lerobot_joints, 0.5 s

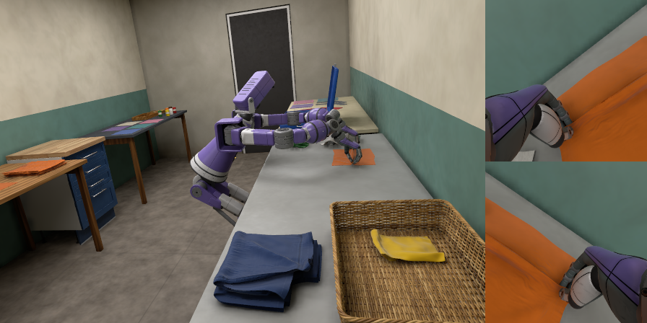R joints 125 29 -88 72 -121 66 -127, 721 -132 21, 1 0 -100, 100 -6 1, 0, tips 16 43 122, 20 57 125, 4 58 124, -13 55 121. L joints 121 26 -79 64 60 -65 38, 738 130 23, 0 0 -100, -100 6 0, 0, tips 16 -42 122, 20 -57 125, 4 -57 124, -12 -54 121. Torso joints 252. Base. Camera 578 -1980 608, -23 93 -28, 97 21 -12
{"right_j1.pos": 125.3, "right_j2.pos": 28.8, "right_j3.pos": -88.2, "right_j4.pos": 72.3, "right_j5.pos": -121.0, "right_j6.pos": 65.8, "right_j7.pos": -126.8, "right_grip.pos": 0, "right_thumb_x.pos": 15.7, "right_thumb_y.pos": 42.5, "right_thumb_z.pos": 122.2, "right_index_x.pos": 20.4, "right_index_y.pos": 57.2, "right_index_z.pos": 125.0, "right_middle_x.pos": 3.9, "right_middle_y.pos": 57.7, "right_middle_z.pos": 123.7, "right_ring_x.pos": -12.7, "right_ring_y.pos": 54.8, "right_ring_z.pos": 121.5, "left_j1.pos": 121.2, "left_j2.pos": 26.0, "left_j3.pos": -79.2, "left_j4.pos": 64.4, "left_j5.pos": 59.8, "left_j6.pos": -64.9, "left_j7.pos": 38.4, "left_grip.pos": 0, "left_thumb_x.pos": 16.2, "left_thumb_y.pos": -42.3, "left_thumb_z.pos": 122.0, "left_index_x.pos": 20.4, "left_index_y.pos": -57.3, "left_index_z.pos": 124.6, "left_middle_x.pos": 4.1, "left_middle_y.pos": -57.5, "left_middle_z.pos": 123.9, "left_ring_x.pos": -12.2, "left_ring_y.pos": -54.2, "left_ring_z.pos": 121.4, "t1.pos": 252.1, "forward.pos": 0.0, "left.pos": 0.0, "turn_left.pos": 0.0}

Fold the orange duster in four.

{"right_j1.pos": 129.9, "right_j2.pos": 28.9, "right_j3.pos": -86.3, "right_j4.pos": 72.3, "right_j5.pos": -117.8, "right_j6.pos": 70.0, "right_j7.pos": -129.2, "right_grip.pos": 0, "right_thumb_x.pos": 17.1, "right_thumb_y.pos": 52.9, "right_thumb_z.pos": 118.0, "right_index_x.pos": 20.4, "right_index_y.pos": 48.2, "right_index_z.pos": 121.9, "right_middle_x.pos": 3.9, "right_middle_y.pos": 55.2, "right_middle_z.pos": 123.2, "right_ring_x.pos": -12.7, "right_ring_y.pos": 53.3, "right_ring_z.pos": 121.5, "left_j1.pos": 125.2, "left_j2.pos": 26.3, "left_j3.pos": -77.0, "left_j4.pos": 66.1, "left_j5.pos": 60.5, "left_j6.pos": -69.4, "left_j7.pos": 37.7, "left_grip.pos": 0, "left_thumb_x.pos": 17.2, "left_thumb_y.pos": -52.3, "left_thumb_z.pos": 117.9, "left_index_x.pos": 20.4, "left_index_y.pos": -49.3, "left_index_z.pos": 121.6, "left_middle_x.pos": 4.1, "left_middle_y.pos": -54.5, "left_middle_z.pos": 122.9, "left_ring_x.pos": -12.2, "left_ring_y.pos": -54.1, "left_ring_z.pos": 121.4, "t1.pos": 252.3, "forward.pos": -0.1, "left.pos": 0.0, "turn_left.pos": 0.0}
